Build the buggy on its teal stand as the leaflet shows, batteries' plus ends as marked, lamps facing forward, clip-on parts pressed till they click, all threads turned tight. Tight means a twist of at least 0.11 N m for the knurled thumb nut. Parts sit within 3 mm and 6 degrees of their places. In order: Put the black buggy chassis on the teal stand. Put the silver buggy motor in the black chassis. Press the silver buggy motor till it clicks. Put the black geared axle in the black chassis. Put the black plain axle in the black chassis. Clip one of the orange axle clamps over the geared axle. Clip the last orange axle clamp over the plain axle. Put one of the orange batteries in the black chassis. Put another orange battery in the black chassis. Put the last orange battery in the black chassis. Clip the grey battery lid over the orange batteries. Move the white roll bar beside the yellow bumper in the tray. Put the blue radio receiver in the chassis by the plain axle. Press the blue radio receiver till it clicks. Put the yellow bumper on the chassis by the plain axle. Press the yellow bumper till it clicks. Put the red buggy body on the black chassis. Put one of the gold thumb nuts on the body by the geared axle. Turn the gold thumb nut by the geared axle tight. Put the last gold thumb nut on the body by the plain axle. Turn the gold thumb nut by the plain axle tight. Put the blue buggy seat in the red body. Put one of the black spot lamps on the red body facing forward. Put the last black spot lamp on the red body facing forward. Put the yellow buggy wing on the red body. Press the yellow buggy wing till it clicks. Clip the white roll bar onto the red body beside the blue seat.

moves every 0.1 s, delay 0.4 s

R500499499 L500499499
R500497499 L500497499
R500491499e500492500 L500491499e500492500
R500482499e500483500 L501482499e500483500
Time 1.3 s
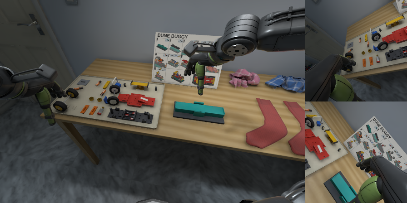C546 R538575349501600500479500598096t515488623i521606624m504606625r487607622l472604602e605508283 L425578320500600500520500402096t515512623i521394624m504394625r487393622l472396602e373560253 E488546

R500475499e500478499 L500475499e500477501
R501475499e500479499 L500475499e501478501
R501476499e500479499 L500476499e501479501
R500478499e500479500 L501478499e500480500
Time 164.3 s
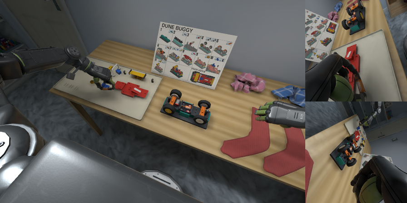C555 R606616310501589546406485531000t521544580i517548624m506543575r490540566l478539560e628574209 L445635367500600499400500500030t515485624i515424625m506455563r490457556l478458551e392556309 E522555

L550493489500506500500
L551492489501506500500e525497520
L551493489500506499500e529496521
L550493489500506499500
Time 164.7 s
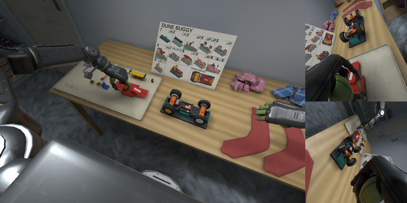C555 R605616310501589546406485531000t521544580i517548624m506543575r490540566l478539560e628574209 L469631361500600499401500510030t515485624i515424625m506455563r490457556l478458551e399555315 E522555

L550493489500506499500
L550493489500506500500
L550494489500506500500e538498517
L551494489501506499500e541497516
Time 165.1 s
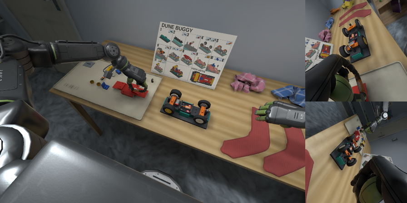C555 R605616310501589546406485531000t521544580i517548624m506543575r490540566l478539560e628574209 L488629358500600499402500518030t515485624i515424625m506455563r490457556l478458551e410554324 E522555

L550495489501506499500
L550495489500506500500
L550495489500506500500
L548498489500506499500e546503505
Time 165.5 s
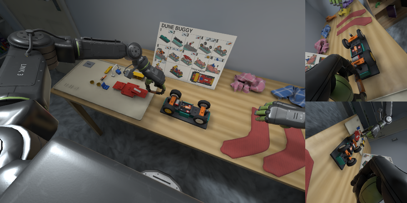C555 R605616310501589546406485531000t521544580i517548624m506543575r490540566l478539560e628574209 L510627353500600499404500527030t515485624i515424625m506455563r490457556l478458551e426553331 E522555

L542500490500505499500
L535502492501504499500
L522509494501503500500
L511510497
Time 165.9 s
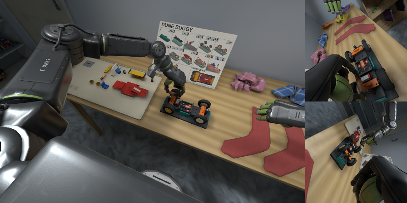C555 R605615310501589546406485531000t521544580i517548624m506543575r490540566l478539560e628573209 L532624348500600499407500536030t515485624i515424625m506455563r490457556l478458551e445554335 E522555

L503507499
L500502499500500499500
hold
hold
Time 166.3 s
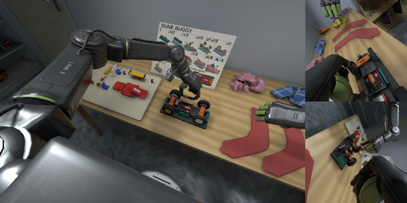C555 R605616310500589546406485531000t521544580i517548624m506543575r490540566l478539560e627574209 L545628345500600500409500541030t515485624i515424625m506455563r490457556l478458551e456558334 E522555

hold
hold
L498499500
L497498500
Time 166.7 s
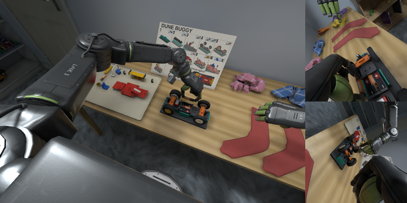C555 R605616310501589546406485531000t521544580i517548624m506543575r490540566l478539560e627574209 L546630345501600500409501541030t515485624i515424625m506455563r490457556l478458551e457559334 E522555

hold
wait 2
L499505499
L499510499
L499512498
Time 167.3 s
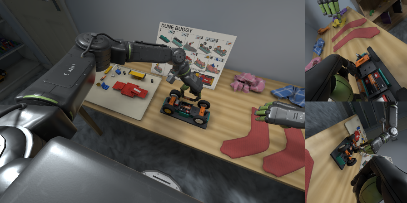C555 R605616310501589546406485531000t521544580i517548624m506543575r490540566l478539560e628574209 L546630345501600500409501541030t515485624i515424625m506455563r490457556l478458551e456559334 E522555

L499511498
L498510499
L498508499
L499505499e505502500
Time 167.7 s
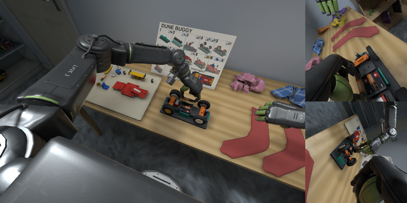C555 R605616310501589546406485531000t521544580i517548624m506543575r490540566l478539560e628574209 L546632345501600500409501541030t515485624i515424625m506455563r490457556l478458551e457561334 E522555

L499501499
hold
hold
L499499500499500500500
